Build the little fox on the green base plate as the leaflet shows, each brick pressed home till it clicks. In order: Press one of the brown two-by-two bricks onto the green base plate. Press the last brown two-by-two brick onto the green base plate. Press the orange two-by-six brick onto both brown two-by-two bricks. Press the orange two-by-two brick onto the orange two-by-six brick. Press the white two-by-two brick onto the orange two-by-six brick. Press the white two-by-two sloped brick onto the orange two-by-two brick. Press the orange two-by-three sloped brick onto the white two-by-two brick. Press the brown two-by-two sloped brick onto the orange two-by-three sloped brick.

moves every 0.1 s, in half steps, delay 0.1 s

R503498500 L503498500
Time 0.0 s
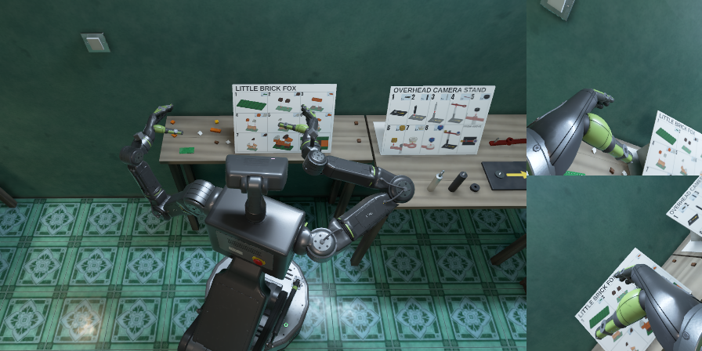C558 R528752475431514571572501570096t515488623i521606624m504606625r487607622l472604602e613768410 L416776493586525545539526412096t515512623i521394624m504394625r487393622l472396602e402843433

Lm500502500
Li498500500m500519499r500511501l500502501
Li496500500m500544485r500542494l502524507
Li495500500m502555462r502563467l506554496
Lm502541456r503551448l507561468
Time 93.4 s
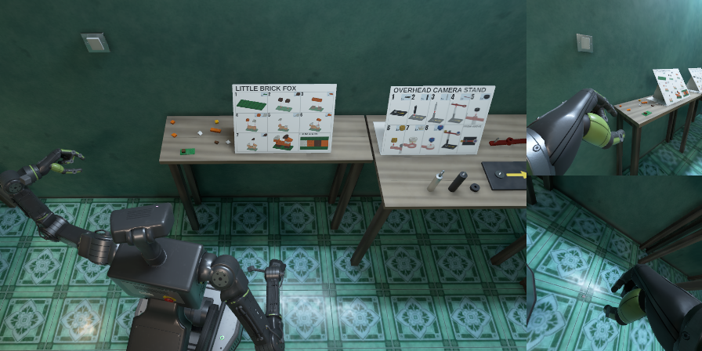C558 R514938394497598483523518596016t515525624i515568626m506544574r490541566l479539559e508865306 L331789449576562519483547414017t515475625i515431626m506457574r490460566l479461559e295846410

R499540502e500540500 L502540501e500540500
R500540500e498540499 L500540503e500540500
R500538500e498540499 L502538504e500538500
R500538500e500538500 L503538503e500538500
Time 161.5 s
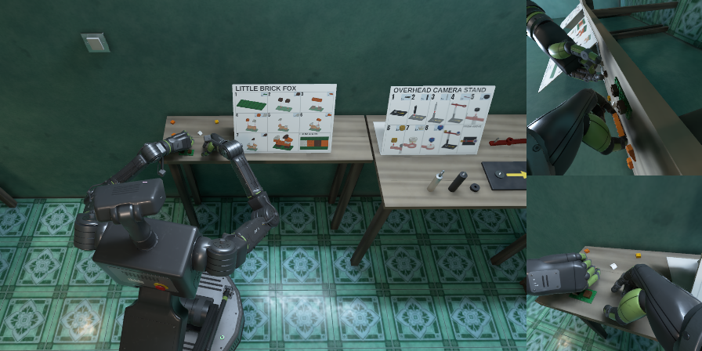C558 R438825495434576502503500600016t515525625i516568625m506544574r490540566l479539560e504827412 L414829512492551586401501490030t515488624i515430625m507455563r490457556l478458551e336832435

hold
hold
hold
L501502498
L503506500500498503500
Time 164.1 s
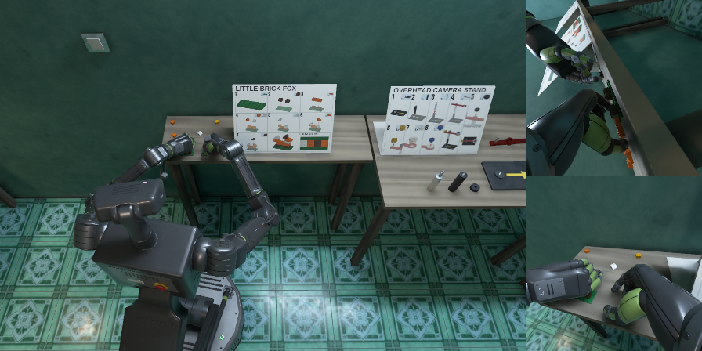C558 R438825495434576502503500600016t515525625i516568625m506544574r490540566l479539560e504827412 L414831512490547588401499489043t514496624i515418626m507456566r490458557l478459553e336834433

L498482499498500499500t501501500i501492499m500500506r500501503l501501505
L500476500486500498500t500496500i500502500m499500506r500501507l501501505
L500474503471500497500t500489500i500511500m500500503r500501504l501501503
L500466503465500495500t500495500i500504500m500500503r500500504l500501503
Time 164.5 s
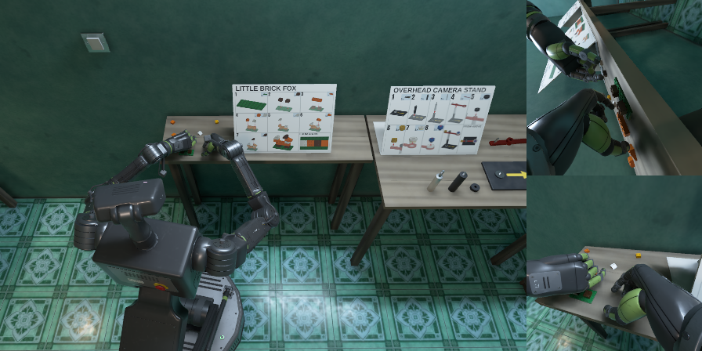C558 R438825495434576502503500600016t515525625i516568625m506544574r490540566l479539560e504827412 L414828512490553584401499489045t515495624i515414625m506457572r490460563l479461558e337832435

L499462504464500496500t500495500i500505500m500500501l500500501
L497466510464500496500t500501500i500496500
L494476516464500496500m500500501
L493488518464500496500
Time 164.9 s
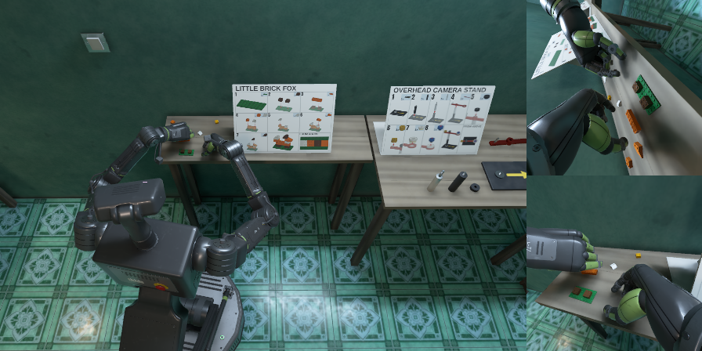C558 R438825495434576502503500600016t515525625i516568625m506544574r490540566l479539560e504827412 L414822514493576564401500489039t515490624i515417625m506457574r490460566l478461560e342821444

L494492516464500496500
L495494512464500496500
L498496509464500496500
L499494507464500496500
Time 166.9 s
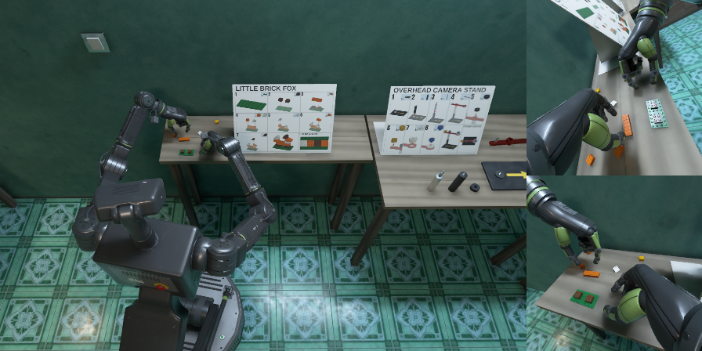C558 R433823499438578500500500600016t515525625i516568625m506544574r490540566l479539560e499823418 L411820514506599487407501462017t515476625i515432625m506457575r490460566l478461560e355804453

R442482554502492488500 L485488472485470493500t500497500i500503500
R446484549502494488500 L483490468485470493500i500502500
R455490538502494488500 L483494465485470493500t500494498i500507498m500500498r500500499l500500499
R463498529500494490500 L483498465486468491500t500497499i500502499m500500499r500500501l501500500
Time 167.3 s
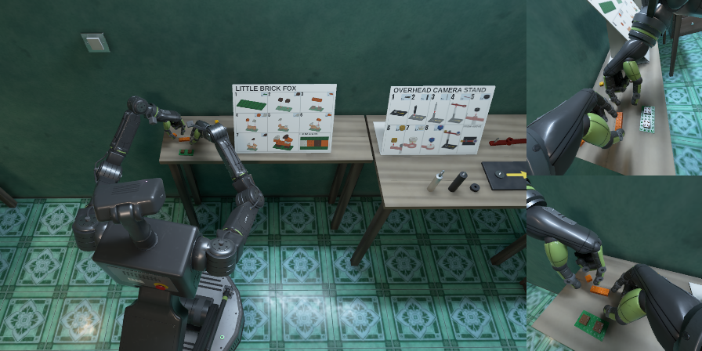C558 R423821509444583497495500600016t515525625i516568625m506544574r490540566l479539560e489816426 L408818509514597480417500445013t515473625i516434625m506457575r490460566l478461560e350809451

R473506517500494490500 L483504468488468490500t501492498i501506498m500500498r500500499l501500499
R484508507502494491500 L486510470488468490500t501490498i501509498m500500497r500500497l501500497
R493504502502496494500 L489514473488470490500t501489497i501510497r500500497
R498500499 L489516475489470488500t499506502i499493502m500500502r500500502l500500501
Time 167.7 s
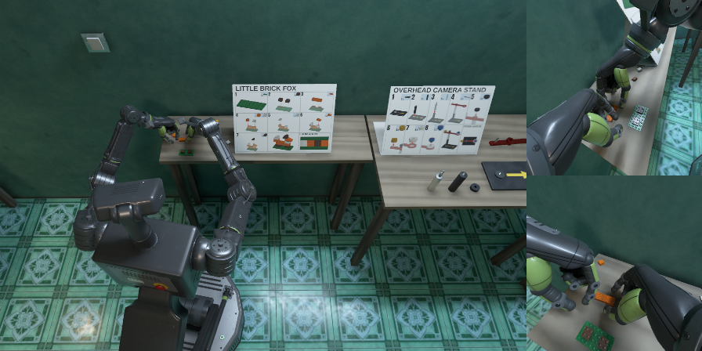C558 R418823513450586495490500600016t515525625i516568625m506544574r490540566l479539560e482810430 L405820502526594476432500426000t516463622i516443623m507457571r490460564l479461557e343818446

L494516479490470487500t499511503i499490503m500500502r500500502l500500502
L497516482490468487500m500500502r500500502
L503516484490468487500t500504501i499497501m500500501r500500501l500500501
L506514487493470486500t500501500
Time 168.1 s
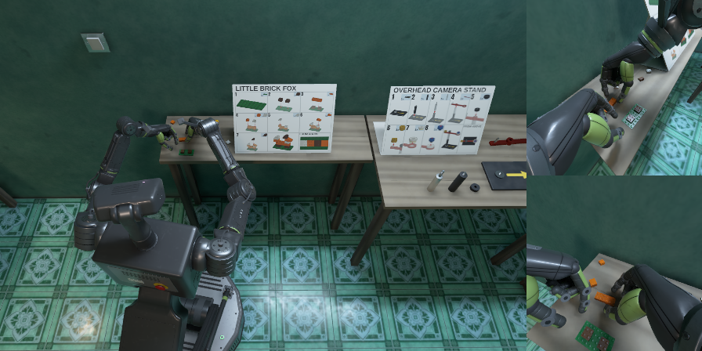C558 R418823513450587495490500599016t515525625i516568625m506544574r490540566l479539560e482810430 L404824498540589478451500413010t515471624i516435625m507457573r490460565l479461559e338826440

L509512489494470485500
L508510491494470485500
L508508494494468485500
L508508494496468486500
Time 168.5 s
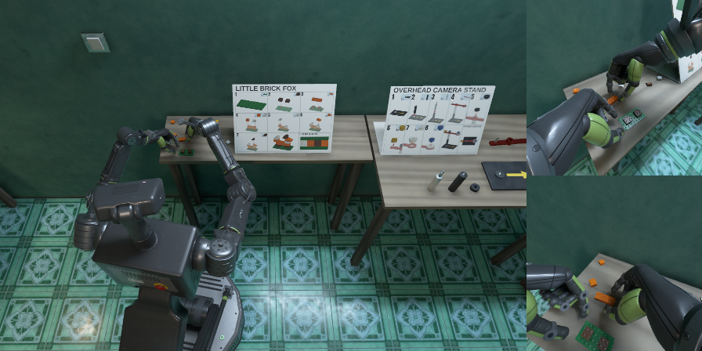C558 R418823513450587495490500599016t515525625i516568625m506544574r490540566l479539560e482810430 L406826497554583484472500404011t515471624i515434625m507457574r490460566l479461559e337833434

L505506494497470485500
L504502495499472486500
L503500497499482492500
hold
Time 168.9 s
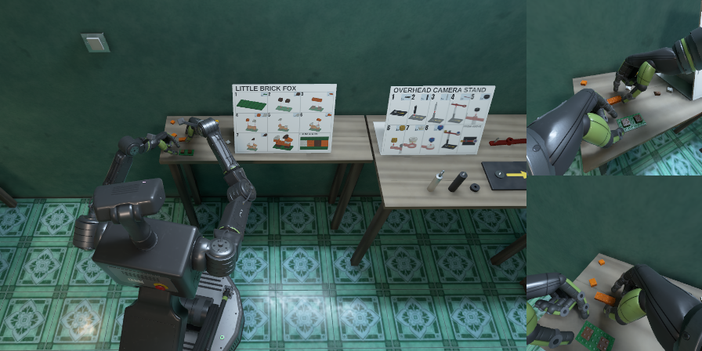C558 R418823513450587495490500599016t515525625i516568625m506544574r490540566l479539560e482810430 L407828497565576496494500400011t515471624i515434625m507457574r490460566l479461559e339840427

hold
L501498498500500500500
R500500497 L503498497
R494508501500504500500 L511500496
R487518503500506500500 L519504495501498498500
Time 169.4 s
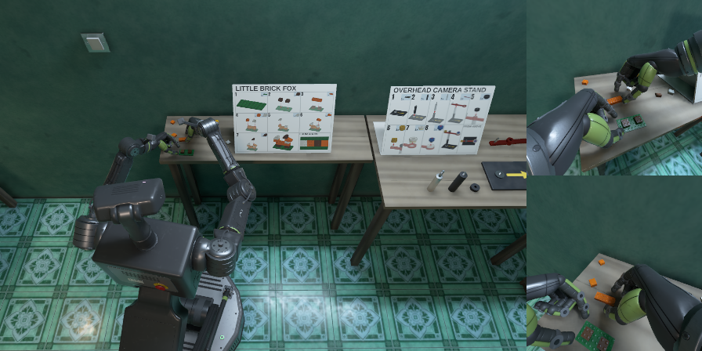C558 R418823513450587495490500600016t515525625i516568625m506544574r490540566l479539560e481811430 L407828497565576497495500400011t515471624i515434625m507457574r490460566l479461559e339841427

R483524502 L517508496
R486524498502502501500 L508510496
R491516498 L503506497
R497508497 L501502498
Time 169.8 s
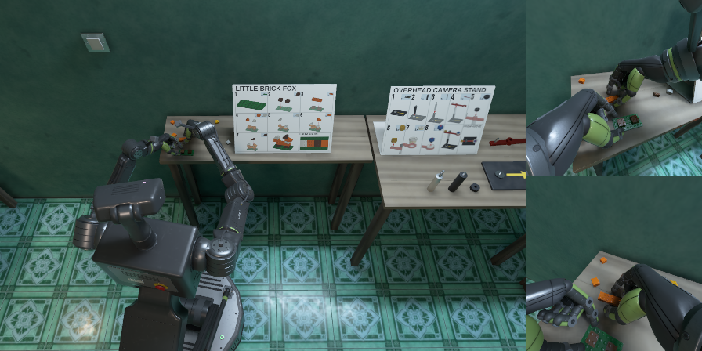C558 R414828513450586497493500600016t515525625i516568625m506544574r490540566l479539560e479812429 L410830496566575497496500400011t515471624i515434625m507457574r490460566l479461559e340842426

L500502500
R500506497 L500504500
R498504499t499500500
L501504498t499500500
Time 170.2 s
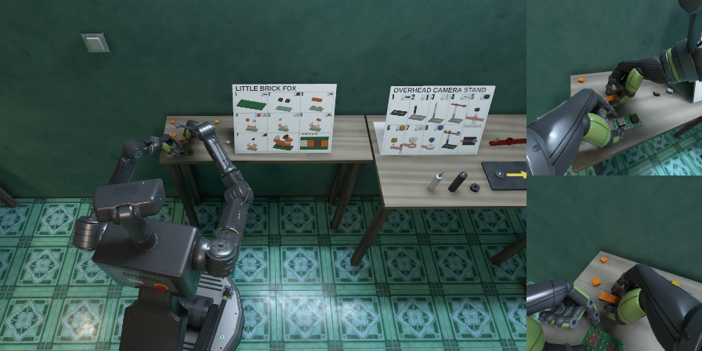C558 R414828513449586497493500600016t516526624i516568625m506544574r490540566l479539560e479813429 L410830496566575498496500400011t516472624i515434625m507457574r490460566l479461559e340842426

hold
R500502497 Lt498500500
hold
Rt499499500
Rt499505500i499496500
Li500501500
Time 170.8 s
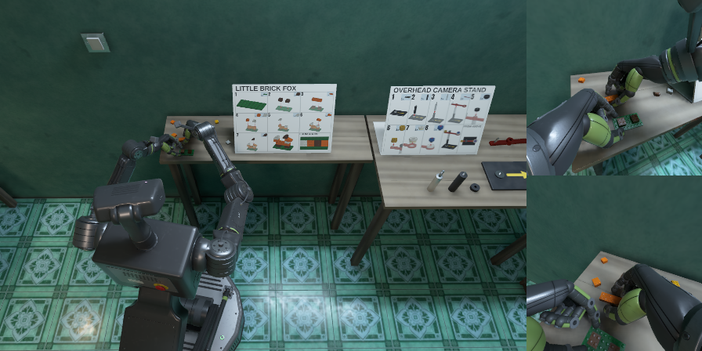C558 R414828513450586497493500600015t515526624i515568625m506544574r490540566l479539560e479813429 L410830496566575498496500400011t516472624i515435625m507457574r490460566l479461559e340842426

Rt500505500i500496500 Lt497500500
Rt500506500i501495500
Ri500495500
Rt499506499i500495500
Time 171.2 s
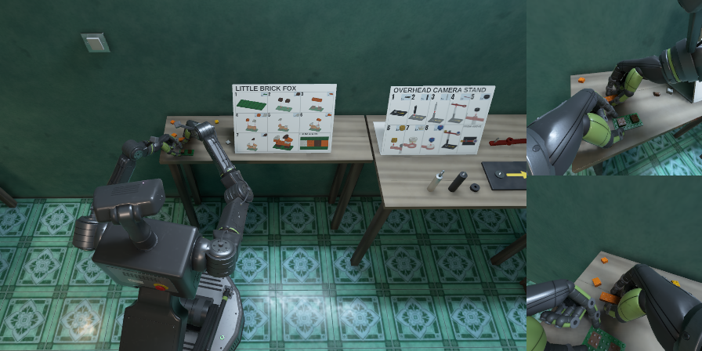C558 R414828513449586497493500600008t516530625i516563625m506544574r490540566l479539560e479813429 L410830496566575498496500400011t516472624i515435626m507457574r490460566l479461559e340842426

Rt498506499i500495500 Lt496499500
Rt498504499 L501502498
Rt499506498i501495498
Rt500511496i502490496m500500497r500500497l500500498
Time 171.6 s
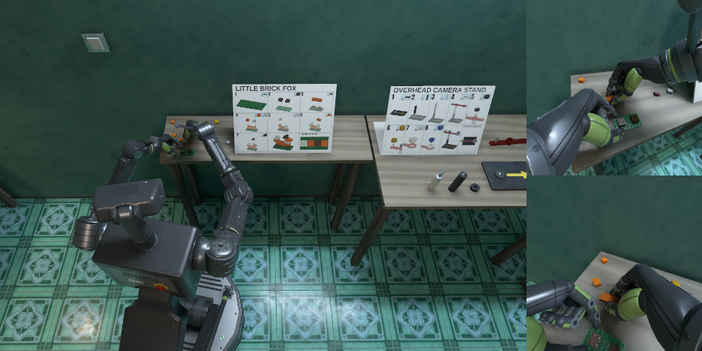C558 R414828513449586497493499600005t516532625i515560626m506544574r490540566l479539560e479813429 L410830496566575497496500400011t516472625i515435626m507457574r490460566l479461559e340842426

R503500497t500516495i502486495l501500497 Li499500500
R509482495501502498500m500500497r500500497 Li500499500
R521464494501504498500m500500497r500500497l501501497 Lt496499499
R548456483503506500500t501509498i502491497m500500497r500500497
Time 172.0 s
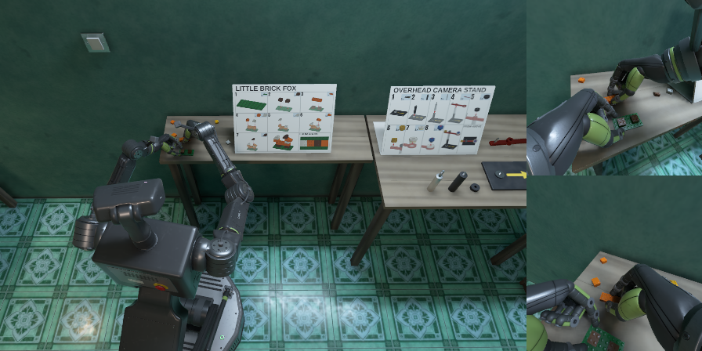C558 R415826513450587498494499600003t515534624i516559625m506544571r490540563l480539557e479813429 L410830496566575497496500400011t516472625i515435626m507457574r490460566l479461559e340842426

R577466470t501505499i501494498m500500497r500500497l500500498
R590480455502504501500t501506498i501493498m500500497r500500497l500500498 Lt495499499
R582486446502504501500t501509497i501493497m500500497l500500498
R545490439500504500500t501511497i501491497m500500497r500501498l500501498 Li500501500
